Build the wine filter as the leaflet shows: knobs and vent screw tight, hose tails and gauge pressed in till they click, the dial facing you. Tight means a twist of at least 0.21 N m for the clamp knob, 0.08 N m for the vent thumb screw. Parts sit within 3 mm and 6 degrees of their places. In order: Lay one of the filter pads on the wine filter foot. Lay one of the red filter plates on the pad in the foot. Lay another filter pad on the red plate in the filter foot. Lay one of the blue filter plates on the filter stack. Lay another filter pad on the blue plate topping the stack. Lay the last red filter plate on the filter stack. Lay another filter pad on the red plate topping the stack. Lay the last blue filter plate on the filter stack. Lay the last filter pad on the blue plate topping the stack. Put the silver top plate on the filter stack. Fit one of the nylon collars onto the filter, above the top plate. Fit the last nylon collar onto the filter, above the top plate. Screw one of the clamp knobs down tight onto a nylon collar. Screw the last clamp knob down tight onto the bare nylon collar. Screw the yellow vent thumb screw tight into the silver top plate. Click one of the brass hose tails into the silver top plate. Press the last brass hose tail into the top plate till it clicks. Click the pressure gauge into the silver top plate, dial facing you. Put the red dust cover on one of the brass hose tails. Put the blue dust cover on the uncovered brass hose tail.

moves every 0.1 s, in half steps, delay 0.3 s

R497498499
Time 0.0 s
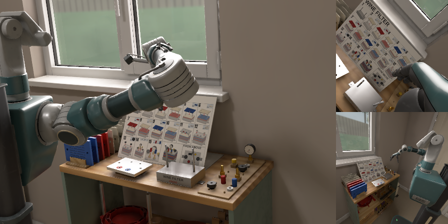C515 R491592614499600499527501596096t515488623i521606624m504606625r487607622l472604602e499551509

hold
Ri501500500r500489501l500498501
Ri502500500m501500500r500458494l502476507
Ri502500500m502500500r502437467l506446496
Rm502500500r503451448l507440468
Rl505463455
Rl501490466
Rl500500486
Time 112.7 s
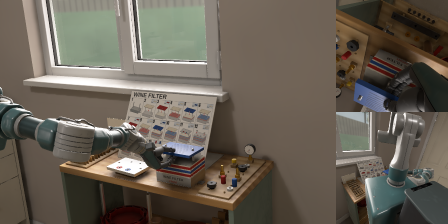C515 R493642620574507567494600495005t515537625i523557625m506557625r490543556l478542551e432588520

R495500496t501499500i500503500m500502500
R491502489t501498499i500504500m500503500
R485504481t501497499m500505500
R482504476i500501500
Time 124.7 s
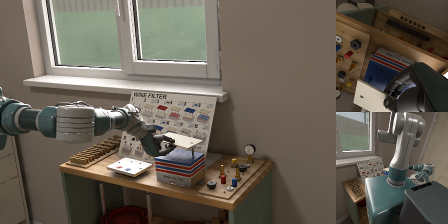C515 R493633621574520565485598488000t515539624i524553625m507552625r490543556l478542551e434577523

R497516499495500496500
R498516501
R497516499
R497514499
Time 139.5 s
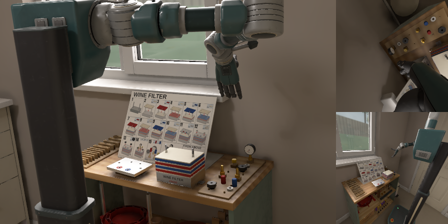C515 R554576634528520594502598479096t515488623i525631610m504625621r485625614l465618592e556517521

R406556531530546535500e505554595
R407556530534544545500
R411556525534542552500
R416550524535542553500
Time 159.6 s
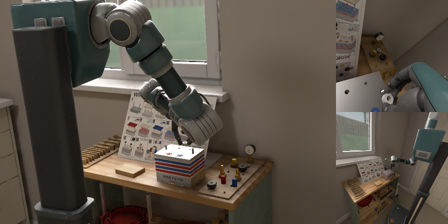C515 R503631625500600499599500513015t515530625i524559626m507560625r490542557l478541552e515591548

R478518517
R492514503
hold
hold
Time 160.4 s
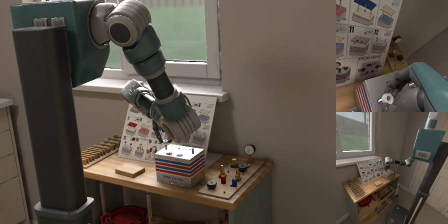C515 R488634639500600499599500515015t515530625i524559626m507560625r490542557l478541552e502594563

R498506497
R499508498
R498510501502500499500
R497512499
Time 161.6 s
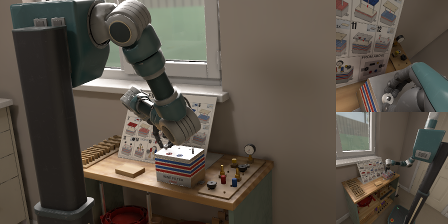C515 R488639639501600504599499516015t515530625i524559626m507560625r490542557l478541552e502595560

Rt501509498i499494498
R497500499m499497500
hold
hold
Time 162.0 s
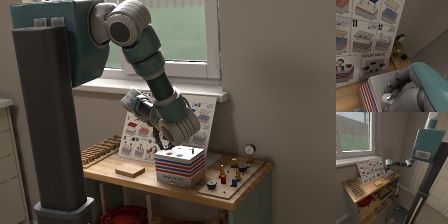C515 R488641639501600504599499516015t515530625i524559626m507560625r490542557l478541552e502595560

hold
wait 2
R498498497t501508498i499495498
Rt500503499i500498499m500499499
R497496499t500499500i500501500m500501500
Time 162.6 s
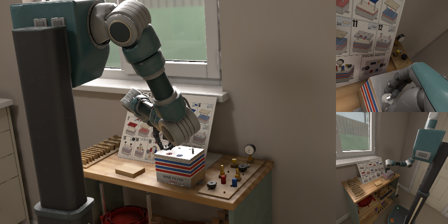C515 R488640639501600504599499516015t515530625i524559626m506560626r490542557l478541552e502595560

R497496499t500499500i500501500
R497496499t500499500i500502500m500502500
R499492498t500498500i500502500m500503500
R499476498t500496500i500505500m500505500
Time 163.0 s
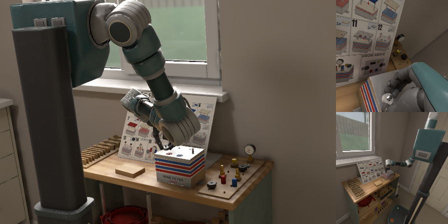C515 R488640639501600504599499516016t514529625i524560626m506560626r490542557l478541552e502595560

R504460499t501496500i500508500m500507500r500500503l500499502
R533456502500502500500t501498500i500506500r500499504l500498505
R567464504500504500500t501500500m500502500r500499503
R601482505498506501500r500497504l500500503e556476490
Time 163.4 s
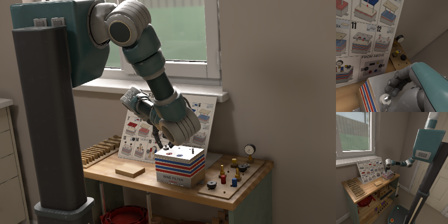C515 R488638639501600504599499516022t514526625i524563626m506564626r490542557l478541552e502595560

R622498504498508501500l500501503e559472485
R631514502497510499500r500499503l501500502e556474483
R628524502497510499500e546476486
R626532506498508501500r500501501l501500501e539478494
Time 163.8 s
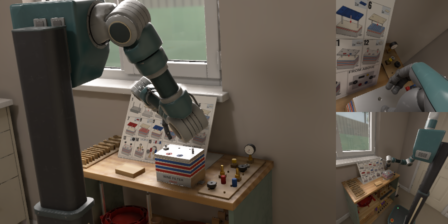C515 R501631640500600503599499513029t515524625i524569626m506568626r490540561l478539557e510592559

R624534507500508500500r500501501l500500501e532478501
R624534510499508498500r500501501e527478511
R621532514499508498500r500501501e523476523
R610528514498508501500t500501499
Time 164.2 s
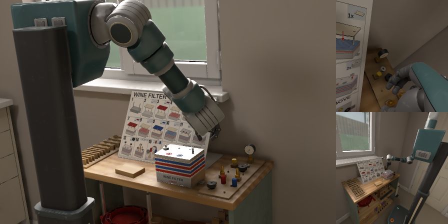C515 R530636641500600501600500507029t515525625i524569626m506568626r490539564l479539559e520587557

R590522513500506500500
R552522509499504498500
R519522504
R501514502502502499500
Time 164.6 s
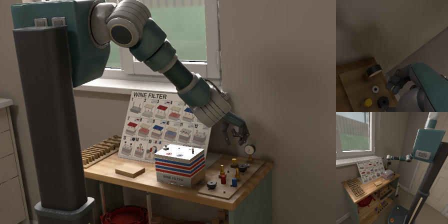C515 R556643644499600500600501500029t515525625i524569626m506568626r490540566l478539560e525582561

hold
R497500499
R497500499
R497500499
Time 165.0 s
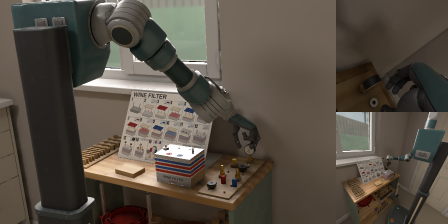C515 R564647645499600500600501498028t515526624i524569626m506568626r490540566l478539560e524581565

R497506499
R499514498499500498500
R501524497
R502530496
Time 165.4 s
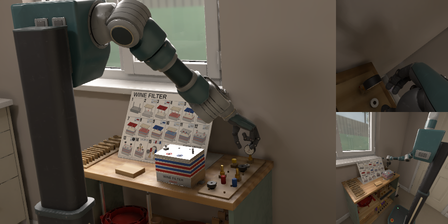C515 R564648646499600500600501498028t515526624i524569626m506568626r490540566l478539560e524581565

R502534496
R501532497501498497500
R499528498
R498526497
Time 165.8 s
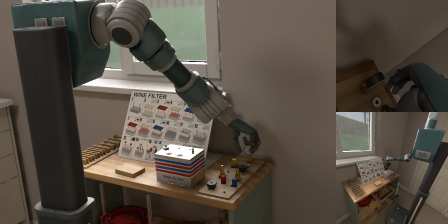C515 R564653645500600499600500498028t515526624i524569626m506568626r490540566l478539560e522581567

R497526499
R497526499500500500500
R497524499
R497524499
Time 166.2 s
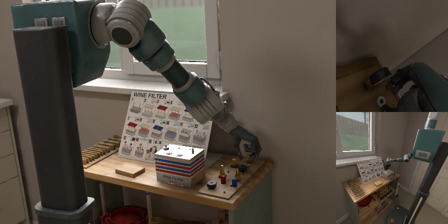C515 R565659645501600500600499498028t515526624i524569626m506568626r490540566l478539560e520582569

R497520499
R496514498
hold
Rt500500501m501501500
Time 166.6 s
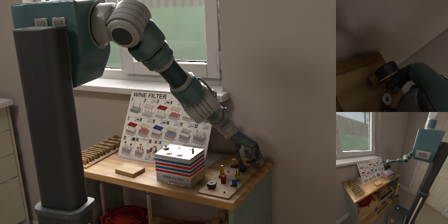C515 R565665645501600499600499498028t515526624i524569626m506568626r490540566l478539560e517583572

hold
Ri499500500
Rt500501500i499496499m500497499
Rt500505500i500493500m500494500
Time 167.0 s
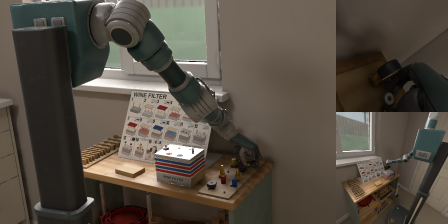C515 R565666645501600500600499498027t515526624i524568626m506568626r490540566l478539560e517582573

R497506495499498498500
R497504495i500495500m500495500
R497504495t501505500i500494500m500494500
Rt501506500i500494500m500494500
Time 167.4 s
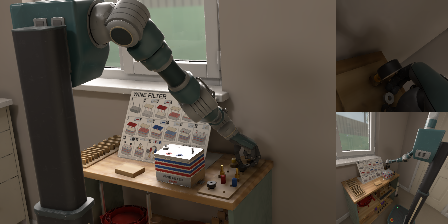C515 R565666646500600500600500498023t514527624i523565625m507566625r490540566l478539560e517582573

Rt501501500i500494500m500500499
Rt501506498i499498498m499498498
R497506495500502500500t501511497i499497498m499495498r500500497l501500498
hold
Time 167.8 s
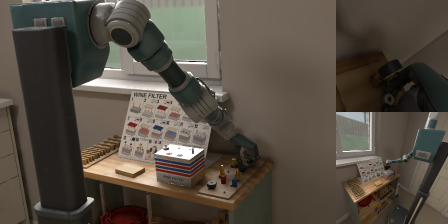C515 R564666646501600500600499499016t514529625i524559626m507560626r490540566l478539560e517583573

R498504494499502498500t502510498m500496499r500500497l501500497
Rr500500497
Rl500500498
R498502494r500500497l500500498
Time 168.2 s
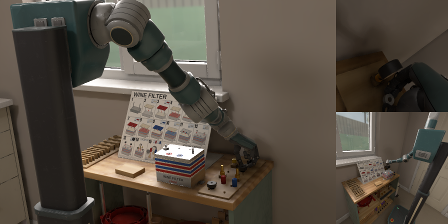C515 R564666646500600500600500499015t514529625i524558625m506560626r490540564l479539558e517583573

R498490494
R499474496r500501497l500501498
R497458495
R493450490t500507498i499497499m500497498l500501498e525496469
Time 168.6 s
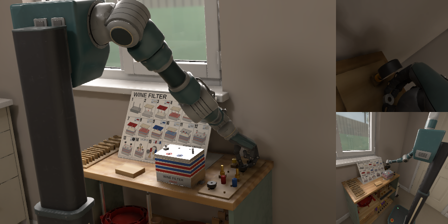C515 R564666646501600500600499498015t515529625i524558625m506560626r490540560l479540555e517583573

R477440477r499501500e530498451
R460428464t500508498i499496499m500496498
R433422463t500509498
R408422469r500501499
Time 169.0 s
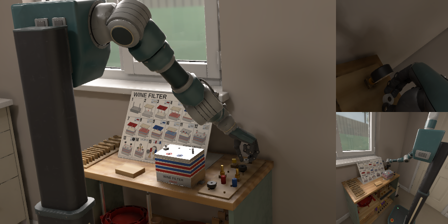C515 R564659644501600500600499498015t515530625i524559626m506560626r490541558l478541553e520583568

R390434474
R382446477l500501499
R379458472e478516485
R382464465e477518487
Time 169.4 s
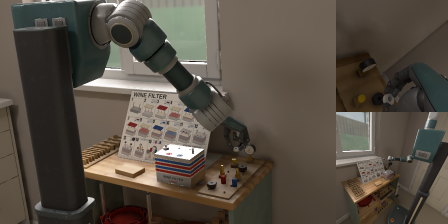C515 R551643637501600500600499499015t514530625i524558626m507561625r490542558l478541552e524584555

R391472462e474520486
R408480462e474518486
R441498472e481512489
R468514485
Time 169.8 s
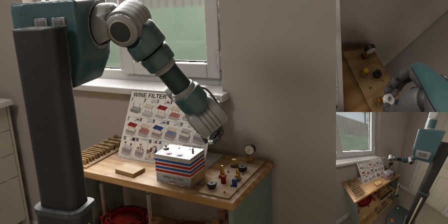C515 R526634631501600500600499499015t514530625i524558626m507561625r490542557l478542552e520588550

R488514496t501508498
R496506498t501507498i499497499m500496499l501499501
Rr500500501
hold
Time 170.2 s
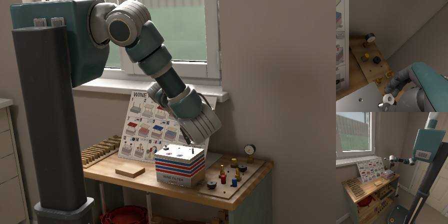C515 R513633625501600499600499499015t514530625i524558626m507561625r490542557l478542552e516591548

R497498499500502500500r500500501l500500501
R496500498
R495504496
R495506496
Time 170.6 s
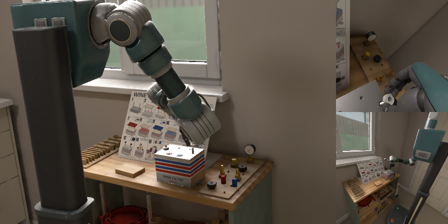C515 R513633625501600499600499499015t514530624i523559626m507561626r490542558l479541552e515591548

R495508496
R496508498
R496510498
R497510499
